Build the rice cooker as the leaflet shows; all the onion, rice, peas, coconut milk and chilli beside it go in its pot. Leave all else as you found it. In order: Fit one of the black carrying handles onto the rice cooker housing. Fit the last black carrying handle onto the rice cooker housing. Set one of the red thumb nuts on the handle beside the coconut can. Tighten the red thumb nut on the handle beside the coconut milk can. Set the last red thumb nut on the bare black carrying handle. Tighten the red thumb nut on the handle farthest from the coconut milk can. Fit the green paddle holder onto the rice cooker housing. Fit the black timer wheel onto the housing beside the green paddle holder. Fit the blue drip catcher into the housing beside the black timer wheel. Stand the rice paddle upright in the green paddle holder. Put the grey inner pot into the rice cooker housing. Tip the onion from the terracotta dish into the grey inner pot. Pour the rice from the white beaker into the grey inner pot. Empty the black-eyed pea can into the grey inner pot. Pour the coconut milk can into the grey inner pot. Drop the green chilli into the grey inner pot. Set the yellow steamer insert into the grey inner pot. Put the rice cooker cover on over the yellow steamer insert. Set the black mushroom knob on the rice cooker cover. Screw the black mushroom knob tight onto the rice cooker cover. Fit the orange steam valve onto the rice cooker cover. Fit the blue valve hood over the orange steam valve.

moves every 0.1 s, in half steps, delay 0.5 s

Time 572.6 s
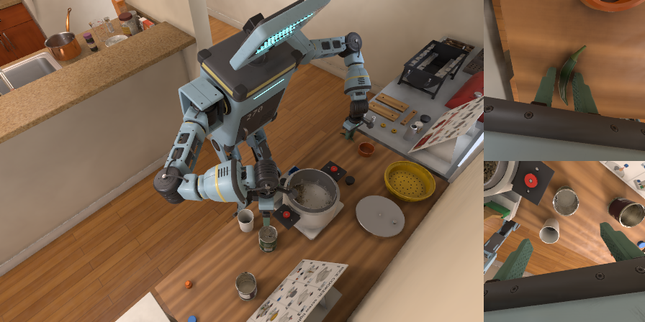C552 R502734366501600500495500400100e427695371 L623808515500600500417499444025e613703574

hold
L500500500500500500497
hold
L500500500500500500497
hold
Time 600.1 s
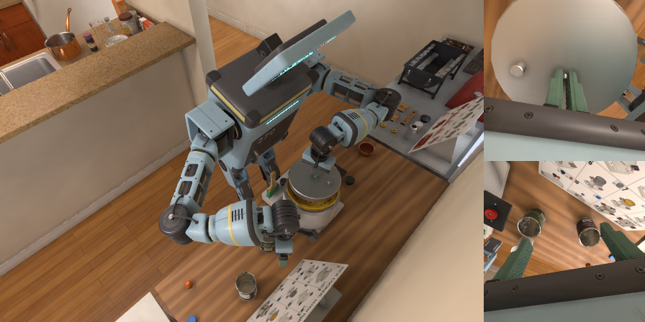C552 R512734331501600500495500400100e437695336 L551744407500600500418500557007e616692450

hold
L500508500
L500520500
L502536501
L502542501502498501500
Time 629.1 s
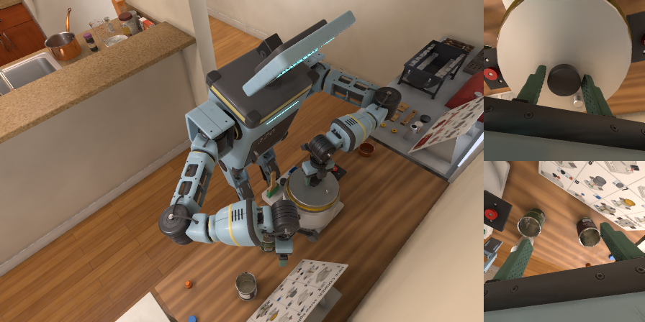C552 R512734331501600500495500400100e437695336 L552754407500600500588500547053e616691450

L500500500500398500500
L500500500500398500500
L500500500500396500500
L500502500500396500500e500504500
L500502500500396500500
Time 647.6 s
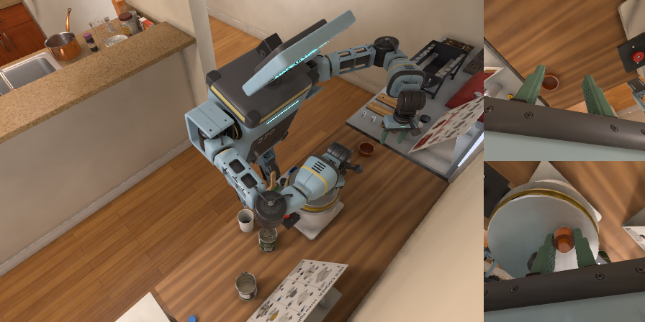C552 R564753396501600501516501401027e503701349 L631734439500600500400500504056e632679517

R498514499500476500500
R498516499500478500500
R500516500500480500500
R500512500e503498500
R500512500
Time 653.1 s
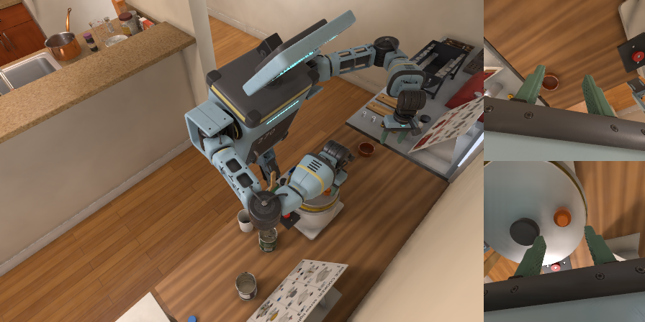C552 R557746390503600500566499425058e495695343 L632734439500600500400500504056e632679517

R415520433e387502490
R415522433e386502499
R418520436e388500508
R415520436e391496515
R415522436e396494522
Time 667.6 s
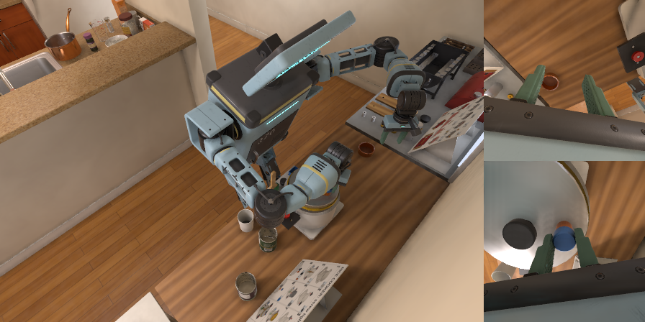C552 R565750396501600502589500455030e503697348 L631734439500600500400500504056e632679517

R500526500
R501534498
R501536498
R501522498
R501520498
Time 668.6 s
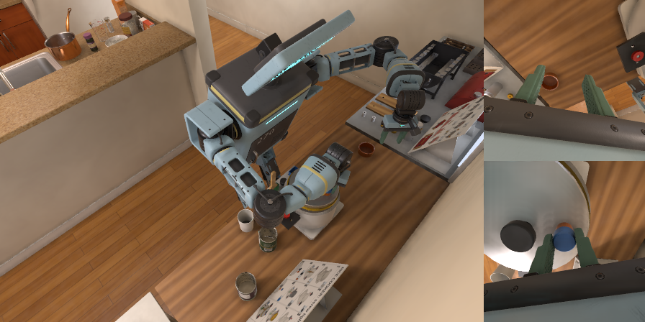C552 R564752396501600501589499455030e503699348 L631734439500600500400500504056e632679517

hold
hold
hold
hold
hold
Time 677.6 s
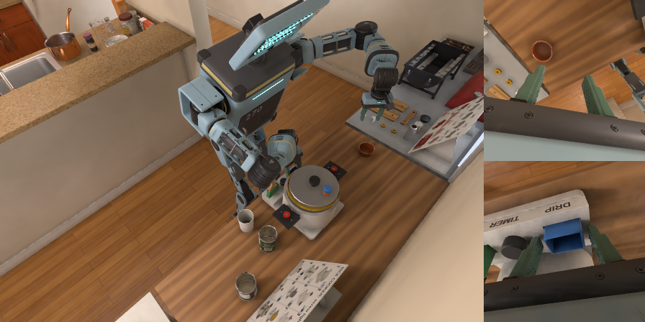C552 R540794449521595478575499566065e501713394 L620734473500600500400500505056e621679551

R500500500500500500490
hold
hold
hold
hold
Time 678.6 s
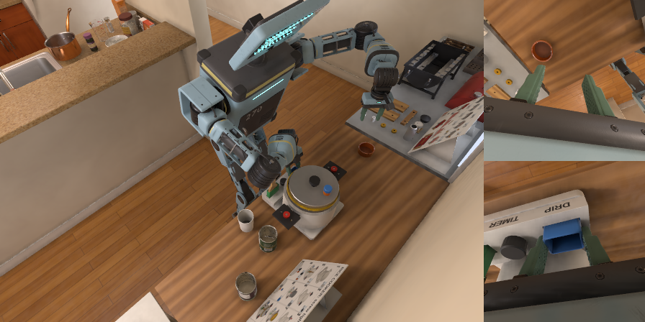C552 R541794449521595478575499566049e501713394 L620734473500600500400500505056e621679551

hold
hold
hold
hold
hold
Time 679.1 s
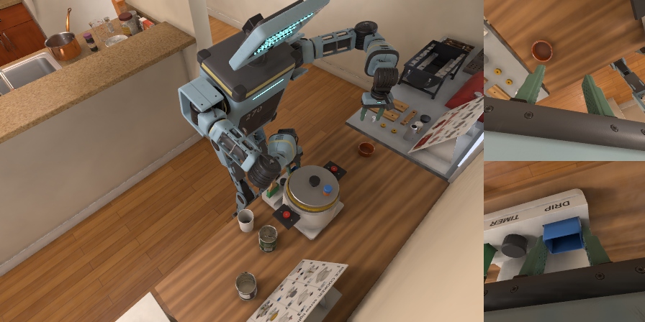C552 R541793449521595478575499566049e501713394 L620734473500600500400500505056e621679551

R498496499
R498490499
R498488499
R500492500
R500502500
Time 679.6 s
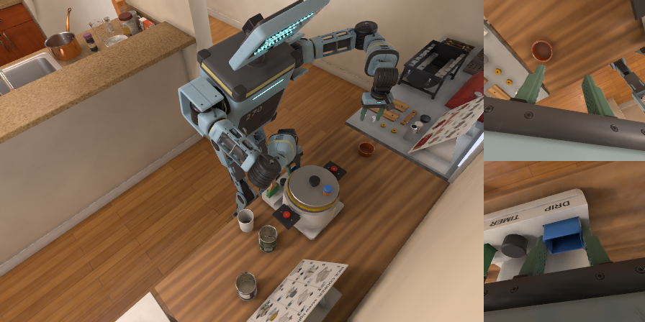C552 R541793449521595478575499566049e501713394 L620734473500600500400500505056e621679551

R501512498
R498520499
R498522499
R498522499
R498524499
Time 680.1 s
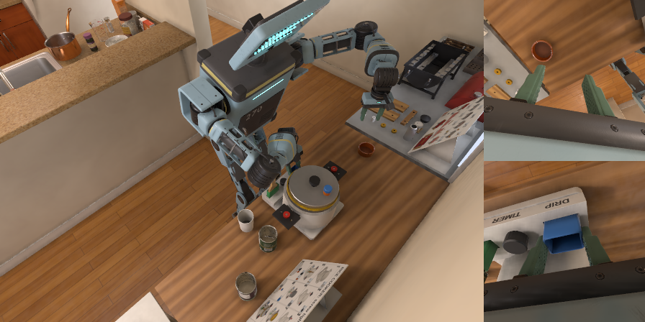C552 R541791449521595479575498566049e501712394 L620734473500600500400500505056e621679551

R498526499
hold
R498518499
R498510499
R498502499
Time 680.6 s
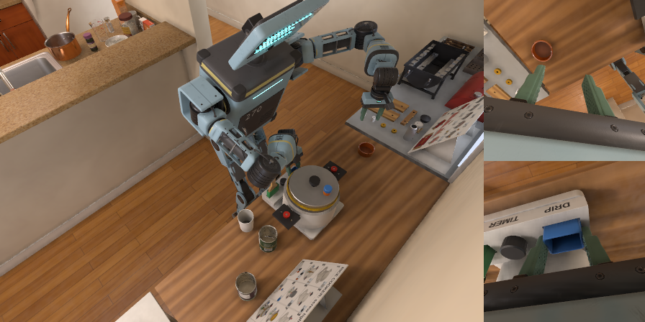C552 R541794449521595478575499566049e501713395 L620734473500600500400500505056e621679551

R498496499
R498494499
hold
hold
hold
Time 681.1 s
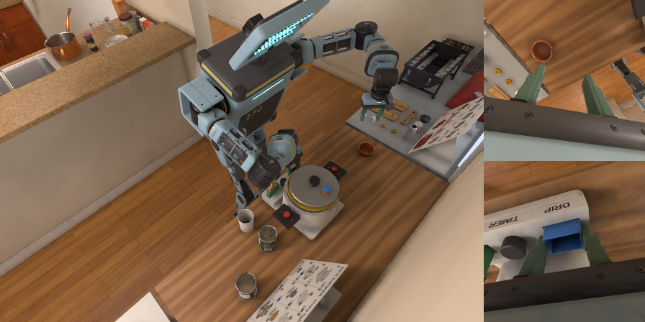C552 R541794449521595478575499566049e501713394 L620734473500600500400500505056e621679551

hold
hold
hold
hold
hold
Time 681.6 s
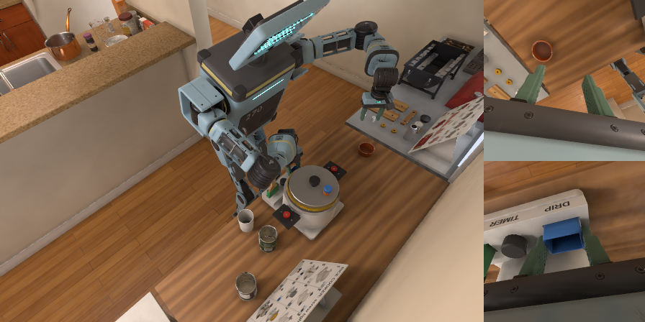C552 R541793449521595479575498566049e501713394 L620734473500600500400500505056e621679551

hold
R498502499
R498506499500500500514
hold
hold
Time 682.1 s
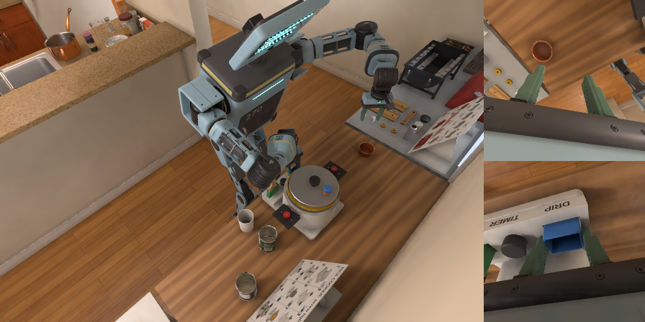C552 R541793449521595479575498566049e501713394 L620734473500600500400500505056e621679551

R502500501
R502498501
R498490503
R494476505
R490454510
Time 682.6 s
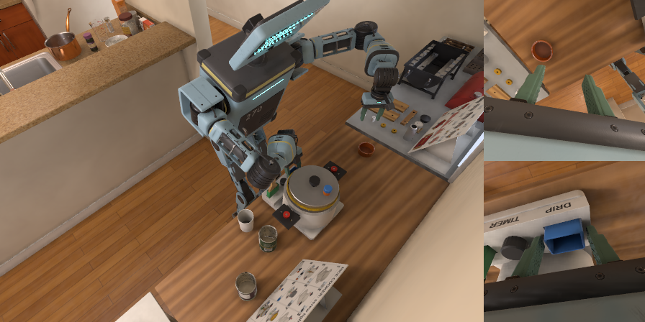C552 R540794448521595479575498566063e501713394 L620734473500600500400500505056e621679551

R485432514500502500500
R482420507503508500500e501454488
R479414494504516498500
R477412467507528498500
R474416448512540497500
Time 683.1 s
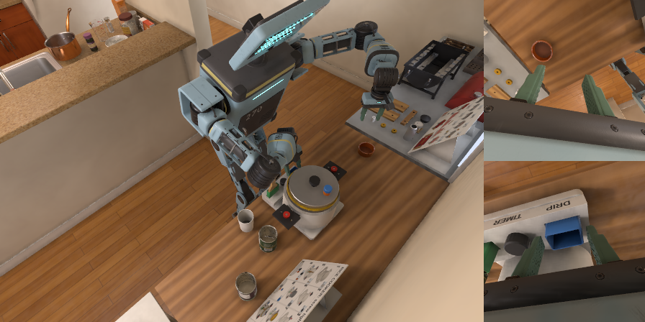C552 R539788450521595479575498566063e501711393 L620734473500600500400500505056e621679551

R474414438514546495500
R471416435514548495500
R470422430514554495500
R468434423514560495500
R465448413515566496500
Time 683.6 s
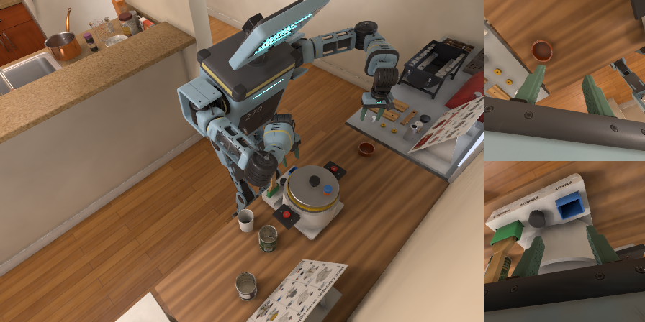C552 R534768446520596480584494553063e498701388 L620734473500600500400500505056e621679551

R460464407515570496500
R458474403515574496500
R459478401515576496500
R459480401514576498500e396490494
R459482401514578498500e406490502
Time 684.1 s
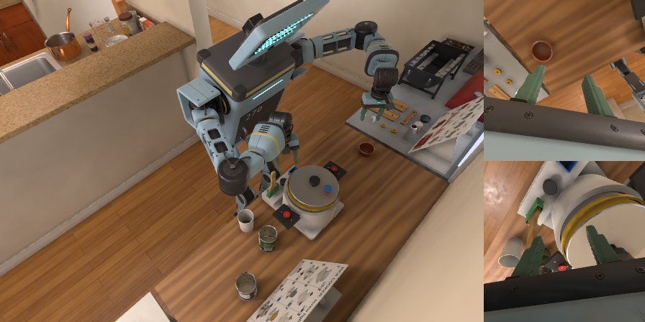C552 R525746424514598485599485497063e470690372 L620734473500600500400500505056e621679551

R459482401513578500500e418492506
R458480400510576503500
R459478401509576504500
R462482408509572504500
R468486420508562503500
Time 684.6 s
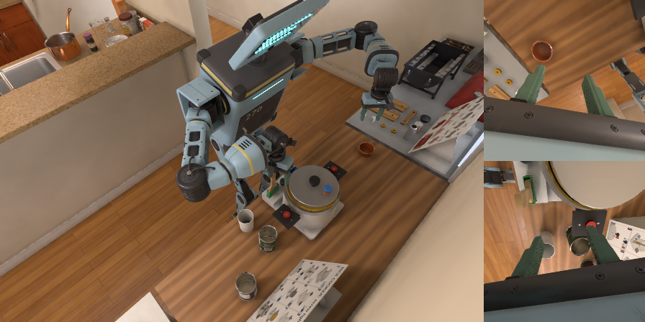C552 R514740397508599491572488431063e440689369 L620734473500600500400500505056e621679551

R474488438506548502500
R483490457504534501500
R489494474502522501500
R494498488
hold
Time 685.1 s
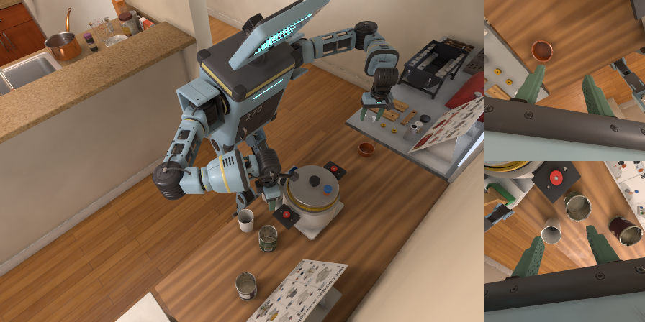C552 R503735372502600498513498401063e426688371 L620734473500600500400500505056e621679551

hold
hold
hold
hold
hold
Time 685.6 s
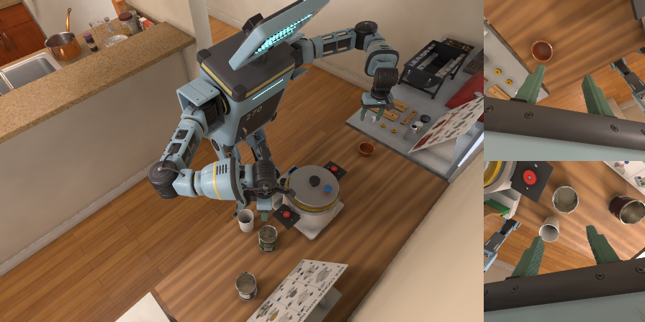C552 R500733365501600500494500400063e424688372 L620734473500600500400500505056e621679551

hold
hold
hold
hold
hold
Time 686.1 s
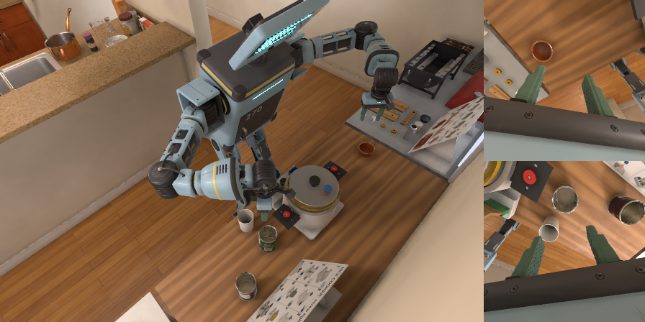C552 R500733365501600500495500400063e424688372 L620734473500600500400500505056e621679551

hold
hold
hold
hold
hold
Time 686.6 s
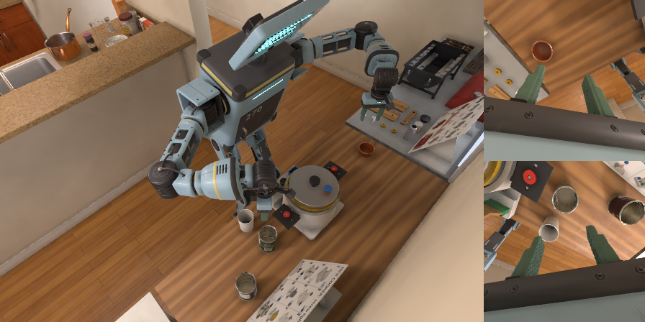C552 R500733366501600500495500400063e424688372 L620734473500600500400500505056e621679551

hold
hold
hold
hold
hold
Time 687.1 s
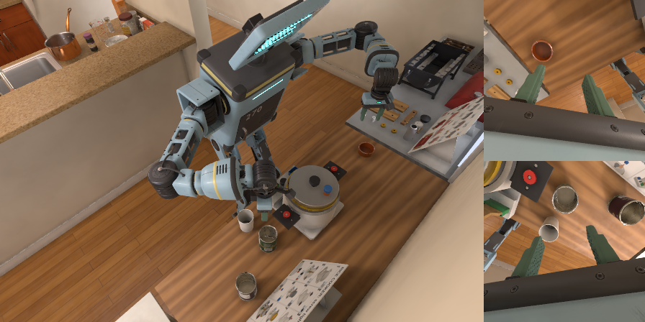C552 R500733366501600500495500400063e424688372 L620734473500600500400500505056e621679551

hold
hold
hold
hold
hold
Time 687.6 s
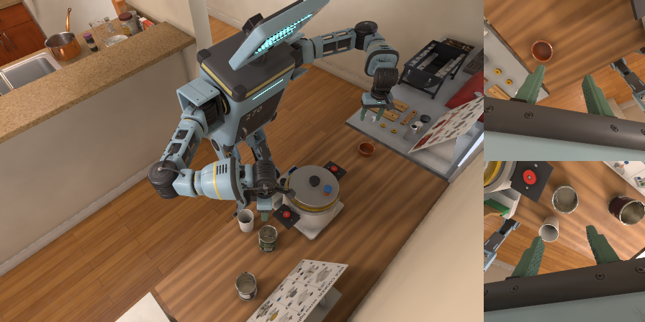C552 R500733366501600500495500400063e424688372 L620734473500600500400500505056e621679551

hold
hold
hold
hold
hold
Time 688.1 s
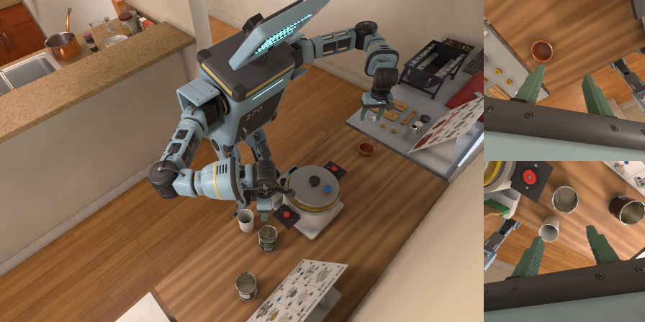C552 R500733366501600500495500400063e424688372 L620734473500600500400500505056e621679551

hold
hold
hold
hold
hold
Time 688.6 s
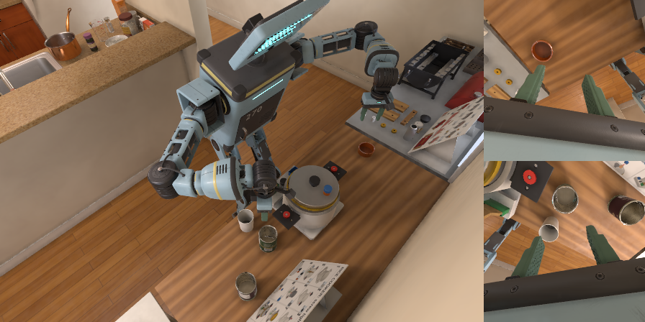C552 R500733366501600500495500400063e424688372 L620734473500600500400500505056e621679551

hold
hold
hold
hold
hold
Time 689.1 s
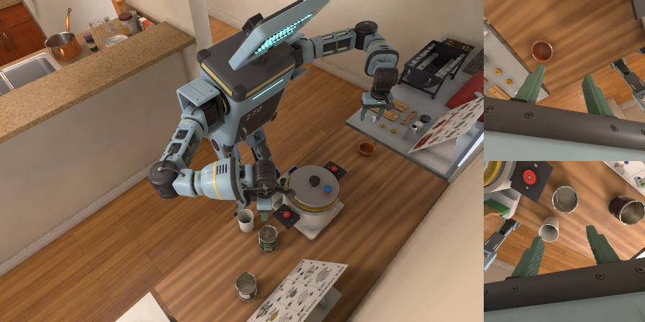C552 R500733366501600500495500400063e424688372 L620734473500600500400500505056e621679551

hold
hold
hold
hold
hold
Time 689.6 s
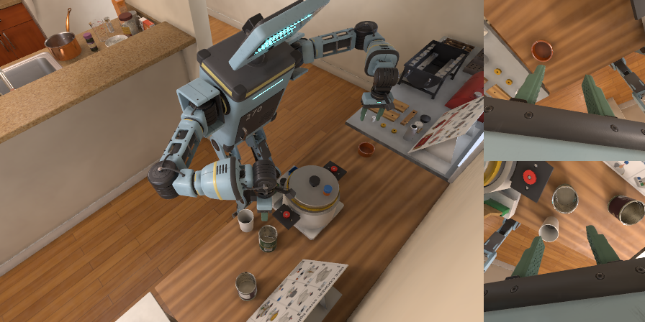C552 R500733366501600500495500400063e424688372 L620734473500600500400500505056e621679551

hold
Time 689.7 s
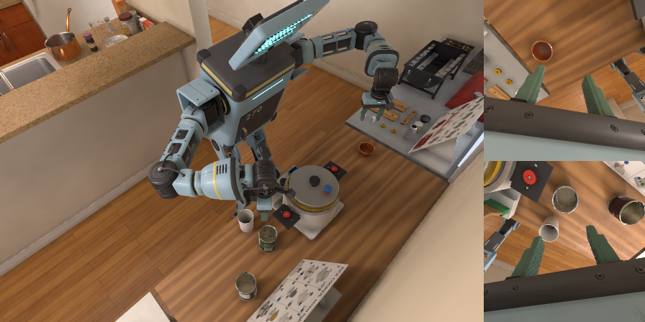C552 R500733366501600500495500400063e424688372 L620734473500600500400500505056e621679551

hold
hold
hold
hold
hold
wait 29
done
